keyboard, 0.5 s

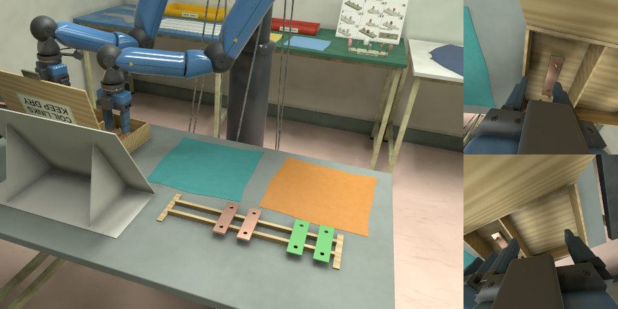R -532 527 1180, 0 100 0, -81 0 59, 94. L -335 586 1125, 0 100 0, -92 0 40, 54. Base. Camera 672, 3 51 86, 100 -5 0

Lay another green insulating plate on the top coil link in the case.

L> d112 r2 s83 q1
